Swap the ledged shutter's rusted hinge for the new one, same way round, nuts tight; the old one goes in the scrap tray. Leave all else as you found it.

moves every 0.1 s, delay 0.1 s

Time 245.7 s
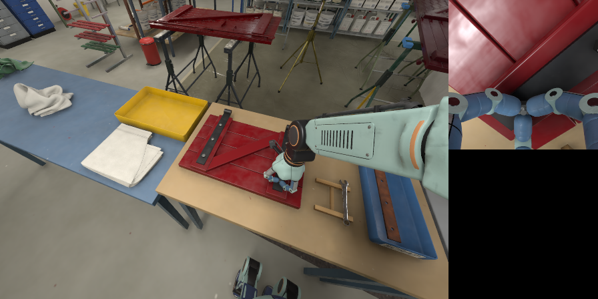C554 R549633311500600500598500479008t500488632i510507632m490506632e551515246

R500501499500558500500
R499501499500559499500
R499501499500556499500
R499500499500533500500
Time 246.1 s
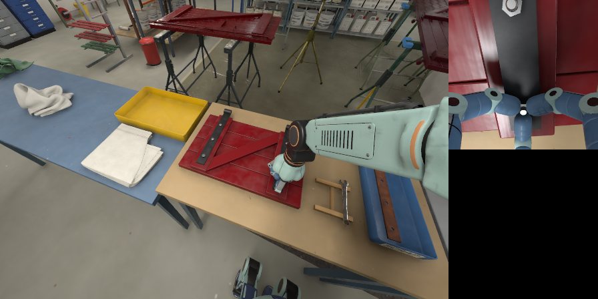C554 R549634311500600500545500411008t500488632i510506632m490506632e551515246

R500500499500511500500
hold
hold
R499501500500499500500t500505497i494495495m508497494
R499501500500495500500t500502499i498498498m503499498
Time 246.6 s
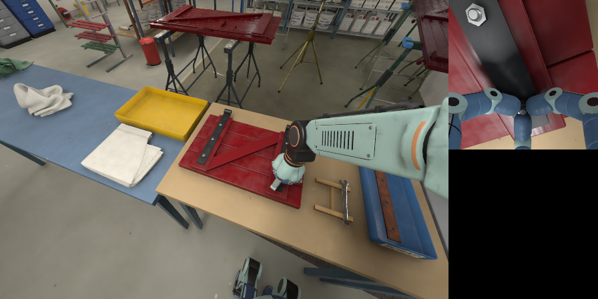C554 R549633311500600501527501404008t500488632i510506631m490505632e551515246

R500500500500483500500t500499500i501500500m499500500
R500501500500468500500t500496500i503502500m497502500
R500501500500455500500t500495500i504502500m496502500
R500500500500445500500
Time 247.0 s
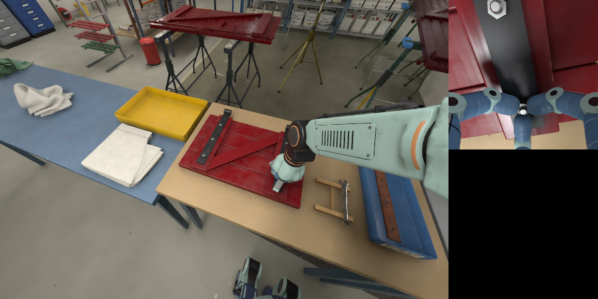C554 R549634311500600501558500419012t500485632i512507631m488506632e551515246

R500500500500442500500
R500500500500442501500m499501500
R500500500500441501500i501500501m499501501
R500500500500442500500t500500501
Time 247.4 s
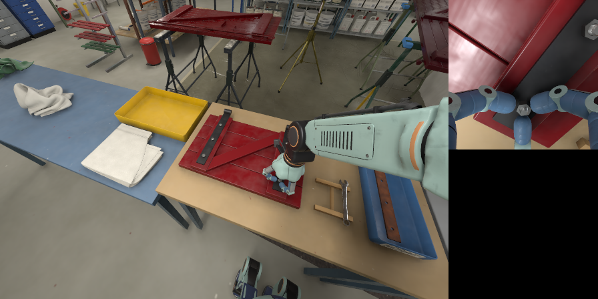C554 R549634311500600501599500483018t500483632i515508632m486508632e551515246

R500500500500442500500i500501501
R500500500500441500500
R500500500500441500500
R500500500500441501500
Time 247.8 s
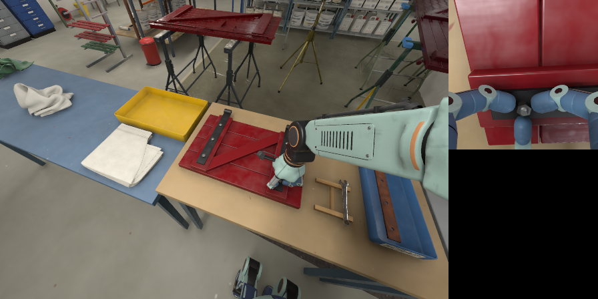C554 R549634311501600501568499574019t500483633i515509633m485508633e551515246

R500500500499441501500
R500500500500441500500
R500500500500441500500
R500500500500441500500
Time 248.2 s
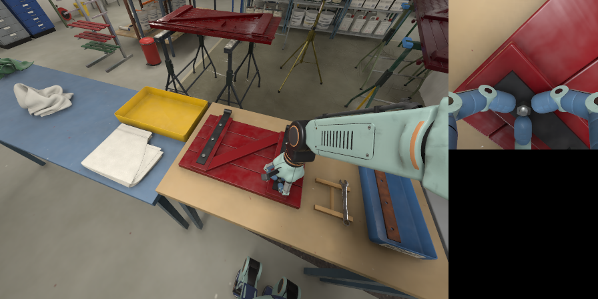C554 R549634311500600501495499600019t500483633i515509633m485508633e551515246

R500500500500441500500
R500500500500442500500
R500500500500441501500
R500500500500440501500
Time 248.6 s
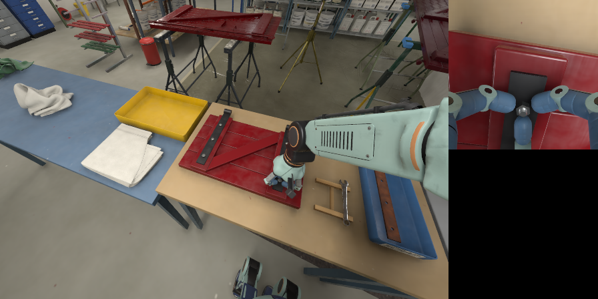C554 R549634311500600501419500559019t500483633i515509633m485508633e551515246

R501500500500442500500
R500500500500442500500
R500500500500441500500
R500500500500446500500
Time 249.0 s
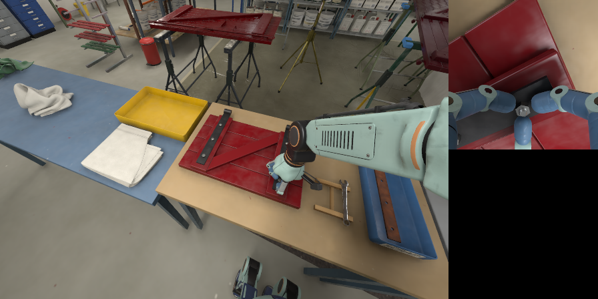C554 R549634311500600500407500462019t500483633i515509633m485508633e551515246

R500500500500466500500
hold
hold
R500500500500500500500
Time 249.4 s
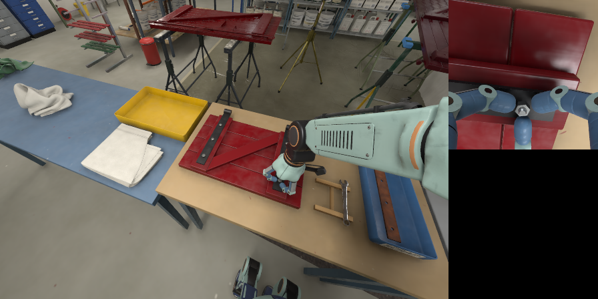C554 R549634311500600500431500428019t500483633i515509633m485508633e551515246

hold
Rt500505500i496497500m505498500
R500500500500501500500
R500500500500505500500t500505500i496497500m505497500
R500500500500517500500t500499500i496497500
R500500499500531500500t500501499i499500499m501499499
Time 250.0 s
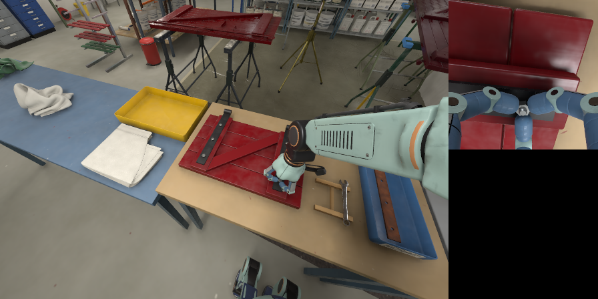C554 R549634311500600500428500430011t500487633i512507633m489507633e551515246

R500500499500545500500t500504497i496498496m505497496
R500500500500555499500t500508495i492496493m509494492
R500500500500558499500t500509494i490495493m511493491
R500500500500559500500
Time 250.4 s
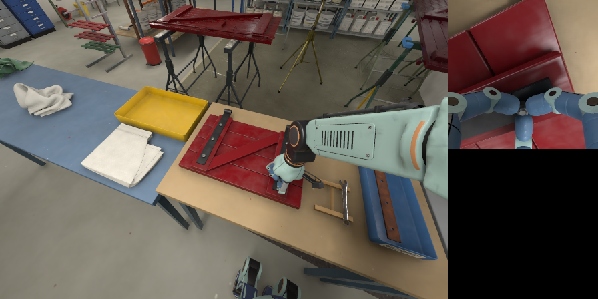C554 R549634311500600500401500486009t500487632i510506631m489507633e551515246

R500500500500560500500i492494494
R500500500500560500500t500507496m512494492
R500500500500560500500
R500500500500558500500
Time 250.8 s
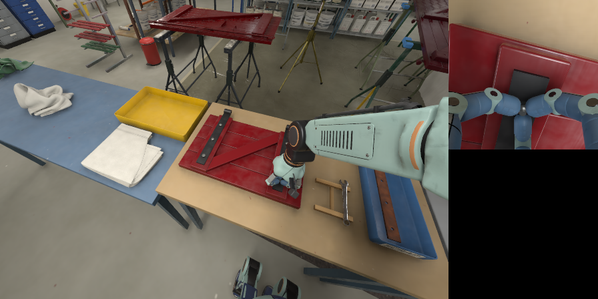C554 R549634311500600500428500570008t500488632i509506631m489506632e551515246

R500500500500558499500
R500501499500559499500
R500501499500558500500
R500501499500559500500
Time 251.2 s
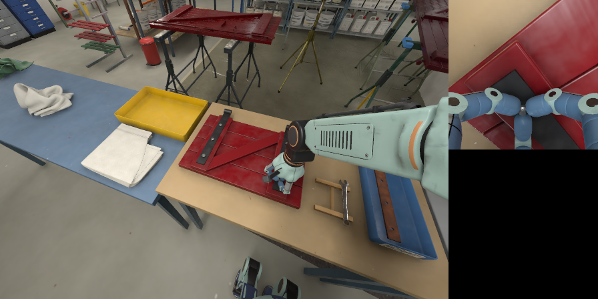C554 R549634311501600501509499600008t500488632i509506632m489506633e551515246

R500501499500559500500
R500501499500559500500
R500501499500558500500
R499501499500558499500
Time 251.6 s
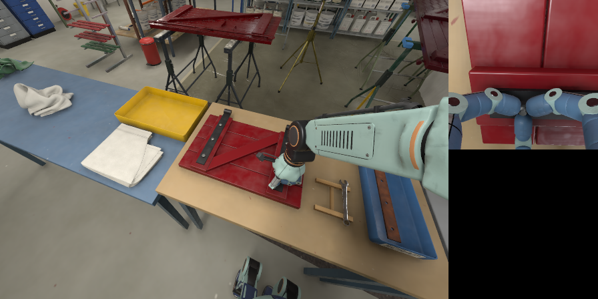C554 R549634311500600501584500555008t500488632i510507632m490506633e551515246

R499501499500560499500
R499501499500560500500
R499501499500559500500
R499501499500559500500
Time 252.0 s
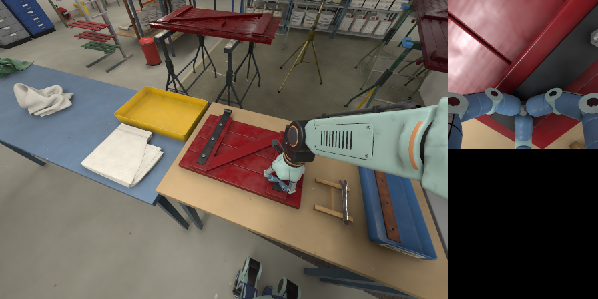C554 R549634311500600501591500458008t500488632i510507632m490506633e551515246

R499501500500559500500
R499501500500554500500
R499501500500533499500
R499501500500511500500
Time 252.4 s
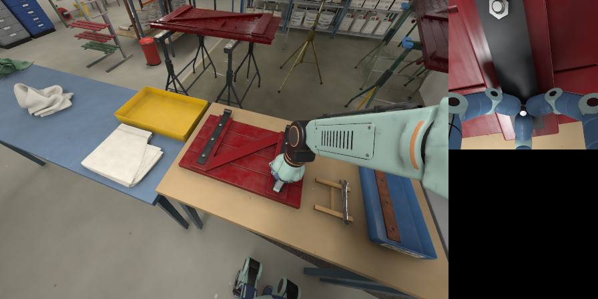C554 R549634311500600501537501407008t500488632i510507632m490506633e551515246

R499501500500502500500
hold
hold
R500500500500500500500
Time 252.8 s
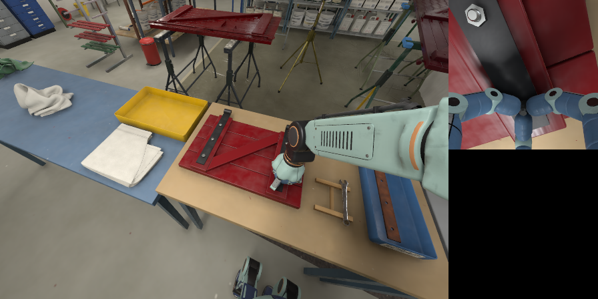C554 R549634311500600501526501404008t500488632i510506632m490506633e551515246

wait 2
Ri492493494m511494491
Rt500506496i493494495m510495492
R499500500500499500500t500502499i497497498m504498497
R499501500500496500500t500499500i501500500m499500500
R499501500500485500500t500497500i502501500m497501500
R499501500499472500500t500495500i504502500m496502500
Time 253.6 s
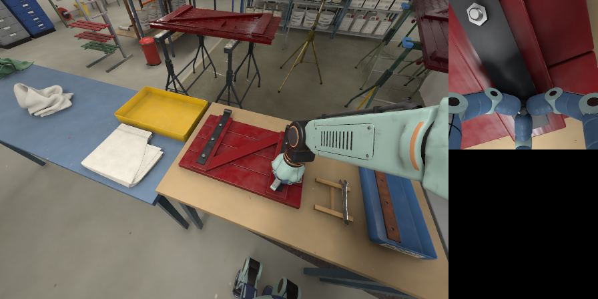C554 R549634311500600501532501405010t500487632i511507632m489506633e551515246

R500501500499458500500i503502500
R500500500500447501500
R500500500500442501500i501501500m499501500
R501500500500442501500i501500500m498501500
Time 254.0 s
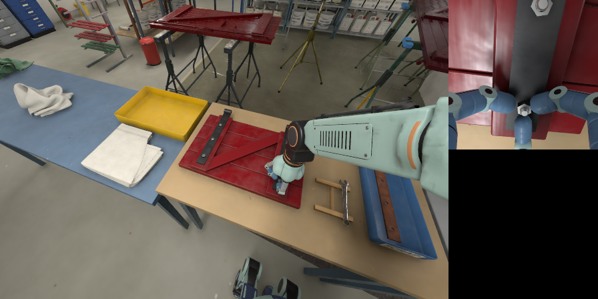C554 R549634311500600500578500438017t500483632i514509632m486508632e551515246

R500500500500440500500
R500500500500440500500
R500500500500442501500
R500500500500442501500
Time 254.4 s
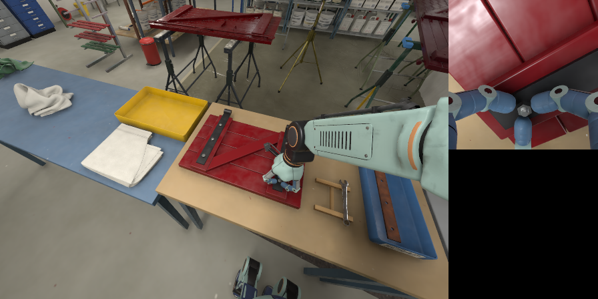C554 R549634311501600500597499523019t500483632i515509632m484509632e551515246

R500500500500441500500
R500500500500441500500
R500500500500442501500
R501500500500442501500
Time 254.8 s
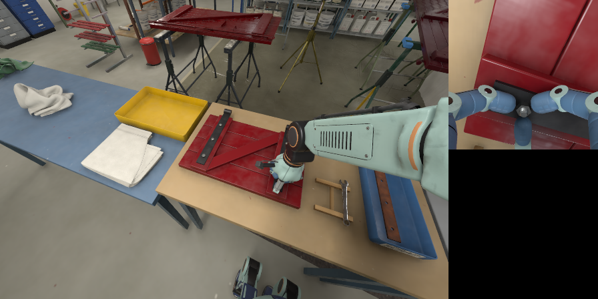C554 R549634311500600501533499594019t500483632i515509632m484509633e551515246

R501500500500441500500
R500500500500442500500
R500500500500441500500
R500500500500441500500
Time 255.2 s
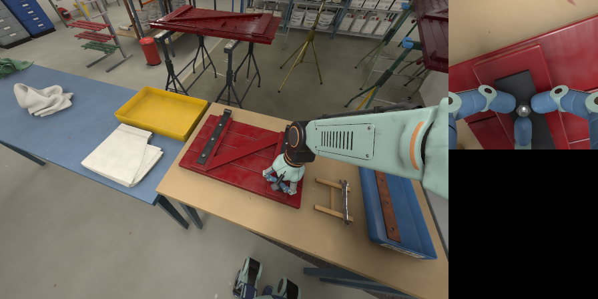C554 R549634311500600501447500585019t500483632i515509632m484509633e551515246

R500500500500441500500
R500500500500440500500
R500500500500442500500
R500500499500442500500
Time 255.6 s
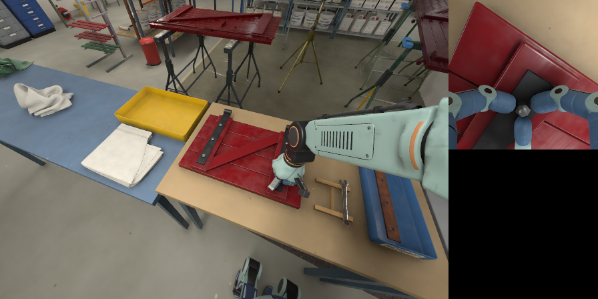C554 R549634311500600501402500522019t500483632i515509632m484509633e551515246

R500500499500441500500
R500500500500443500500
R500500501500462500500
R500500500500485500500
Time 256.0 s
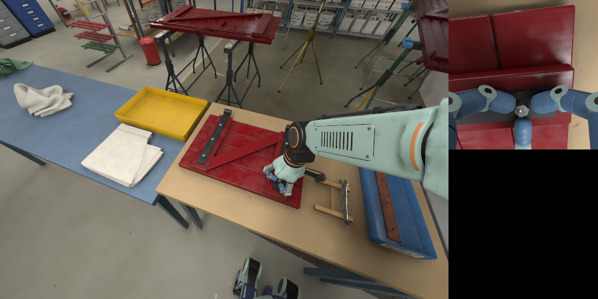C554 R549634311501600501421501438019t500483632i515509632m484509633e551515246

hold
hold
R500500500500501500500t500503500i498498500m503498500
R500500500500504500500t500505500i496498500m504498500
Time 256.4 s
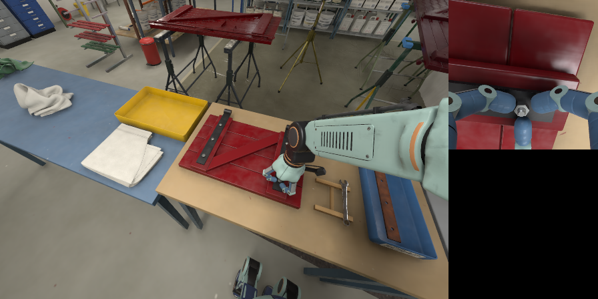C554 R549634311501600501430501428019t500483632i515509632m484509633e551515246

R500500500500516500500m504498500
R500500500500529500500t500499500i496498500m504498500
R500500500500542500500i496498500m504498500
R500500500500551500500i496498500m500500499
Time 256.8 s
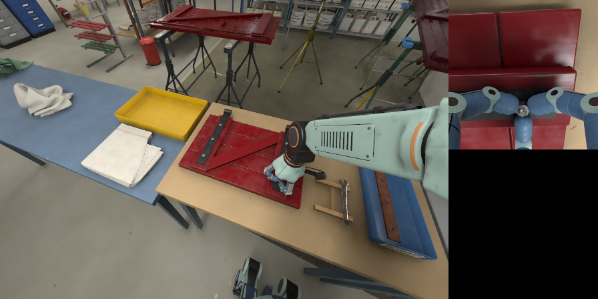C554 R549634311500600501411501454012t500485633i511506632m488507633e551515246

R500500500500556500500t500505497i495497496m506496495
R500501500500556500500t500511494i489494490m512492489
R500500501500557500500t500513492i484491486m517489485
R501500500500557500500
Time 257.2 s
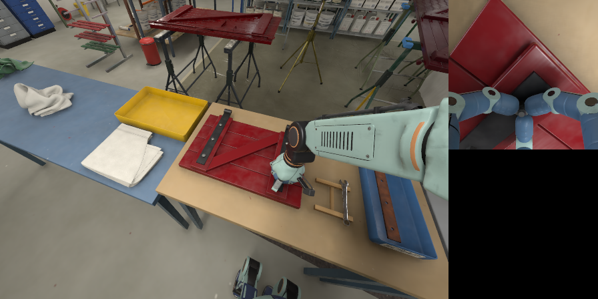C554 R549634311500600501403500526010t500487631i510505632m489508633e551515246

R501500500500557500500m518488485
R501500500499557500500
R501500500499556500500i485491486
R501500500500557499500
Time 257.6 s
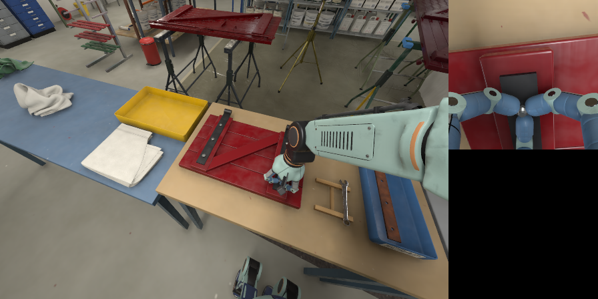C554 R549634311500600500467500594009t500487632i510506632m489508633e551515246

R501500499500558499500
R501500499500558500500
R501500499500557500500
R501500498500556500500
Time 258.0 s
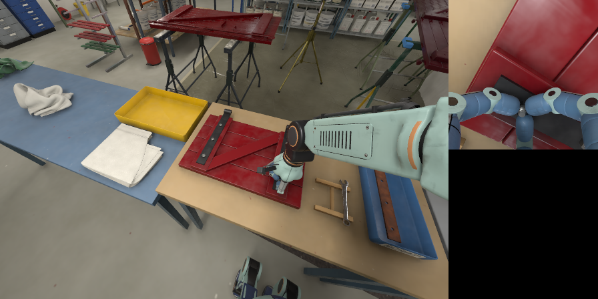C554 R549634311500600500542499591009t500487632i510506632m489508633e551515246

R500500498500557500500
R500500498500557500500
R500500498500557500500
R500500498500556499500
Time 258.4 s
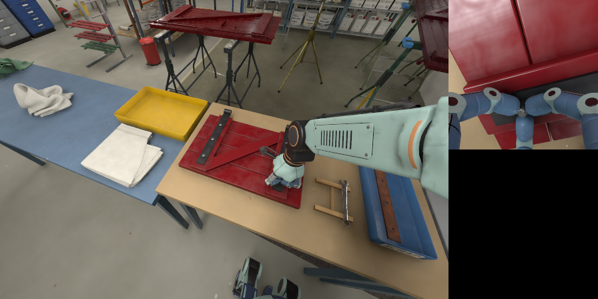C554 R549634311500600501599500516009t500487632i510506632m489508633e551515246

R499500498500556499500
R499500498500552500500
R499500498500533500500
R498500498500511500500
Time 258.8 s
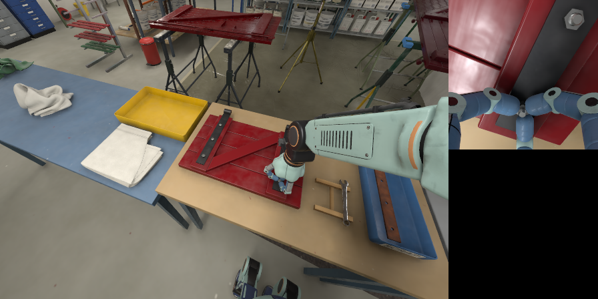C554 R549634311500600501584500446009t500487632i510506632m489508633e551515246

hold
hold
R500500500500500500500i483492486m517488483
hold
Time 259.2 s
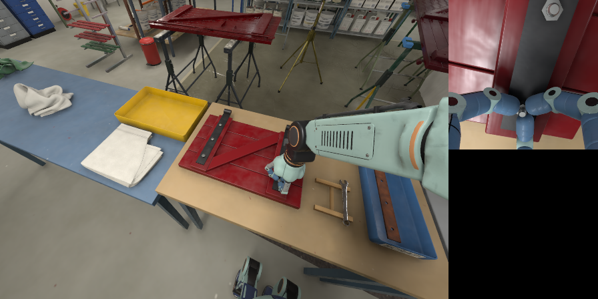C554 R549634311500600501578500438009t500487632i510505632m490508633e551515246

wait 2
R499500499t500507496i489495493m511493491
R498500499t500501499i498499499m502499499
Rt500498500i501501500m499501500
Rt500496500i503502500m496502500
Rt500491501i508505500m492504500
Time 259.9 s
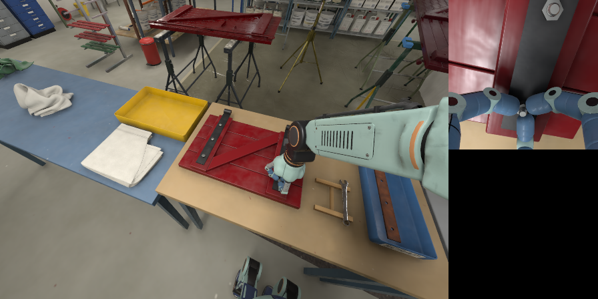C554 R549634311500600501578501438011t500487631i511506633m489509633e551515246

Rt500491500i510506499m490504499
Rt500494501m493502500
Ri503502500m497500500
hold
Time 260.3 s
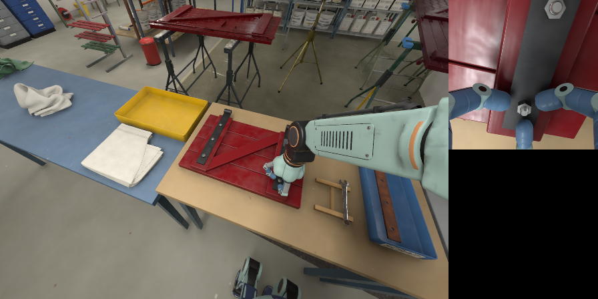C554 R549634311500600501578500438030t500477632i520512632m480512633e551515246

hold
R500496500500499500500
R501486499500498500500
R504480498501493499500
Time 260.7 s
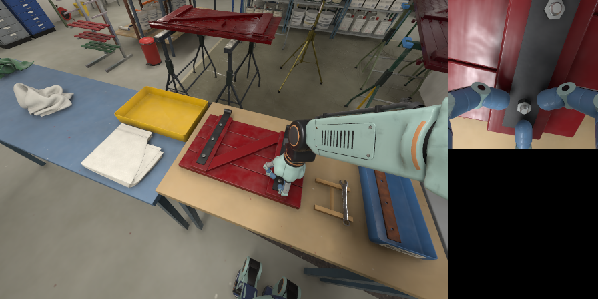C554 R549632311500600501579500439031t500476633i521512632m480512633e551515245

R510484496503481498500
R517490494505468497500
R523493492507458496500
R527493490508453494500
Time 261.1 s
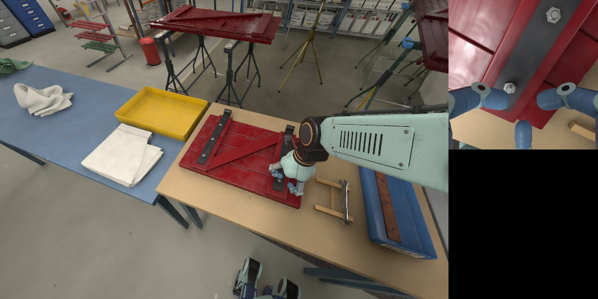C554 R554626309502600507596500471031t500476633i521512632m480512633e552512238

R528493490507451492500
R527494490507450489500
R527494490506452487500
R527494490504452485500
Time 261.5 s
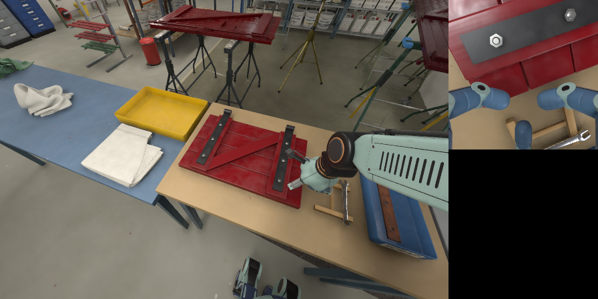C554 R568623304507597523585482550031t500477633i521512632m480512633e552508224

R527496490502452485500
R527499491498451486500
R527502492493452487500
R528504492490451488500
